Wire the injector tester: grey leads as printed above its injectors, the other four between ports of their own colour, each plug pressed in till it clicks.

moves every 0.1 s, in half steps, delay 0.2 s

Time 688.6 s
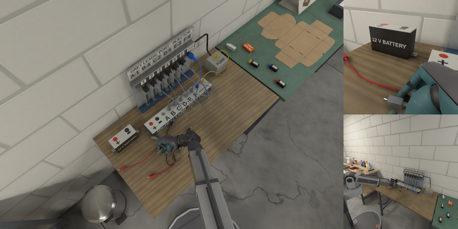C564 R482791329462582458426500567007t515529622i515566623m506536587r492531578l482532570e528741312

Ri500498500
Rt500505500i500501500
Rt500504500i500499500
Rt499505500i500498500
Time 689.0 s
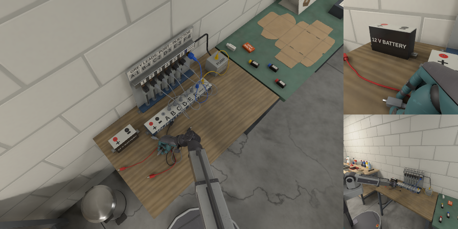C564 R482791329462582458426500567000t516535622i516563622m506536587r492531578l482532570e528741312

Rt499501499i499502500
Rt500506497i500498499m500500499r500500499l501500500
Rt501513494i502490498m500498496r500499496l501499497
Rt501511496l502499496
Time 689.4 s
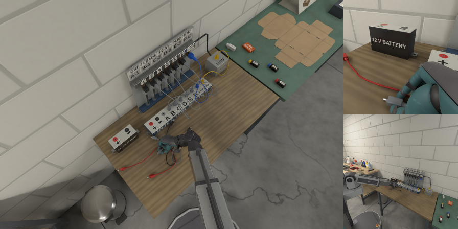C564 R482791329462582458426500567000t515537622i515565623m506536587r492531578l482532570e528741312

R500496500t500506498i501493499m501498496r500499496
R500492500m501498496r500499496l502500496
R500484500m501498496r500499496l501500496
R501474501t501509497i501491498m500498496r500499496l501499496
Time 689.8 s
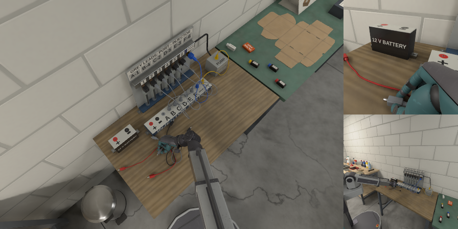C564 R482790329462582458426500567000t516539621i516564623m506535583r492530575l483531566e528741312

R503458497503500500500m500499496r500499496l501499496
R506444492507500501500m500499496r500499496l501500496
R513424484511502503500m500499496r500499496
R521408482513502504500m500499496r500499496l500500498
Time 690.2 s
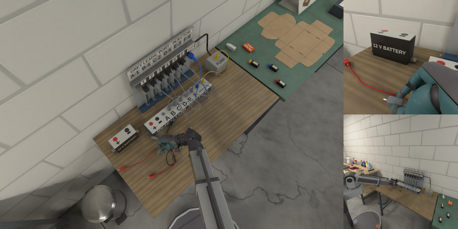C564 R483784329462583459426499567000t516539622i516563622m507533580r492529570l484530561e528736311

R531398477513504504500t500510497i501490498m500499496r500500496l500500498
R540394475511506506500t501512496i502488497m500499496
R547392473510502507500t501514495i502485497m500499496r500500497
R551392477507496507500t502516493i503483495m500500496r500500497
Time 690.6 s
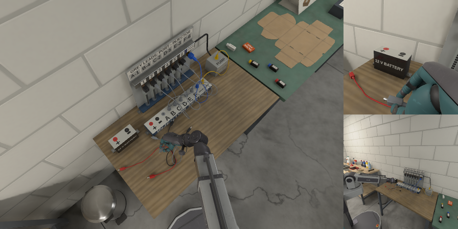C564 R488764325459585468428491569000t516539622i516564622m507532575r492528566l483530557e533721302

R550392482506492508500t502519492i503482495
R545390489506488508500t502520491i503480494m500501498
R538386493508488508500m500500498
R534384497511490506500
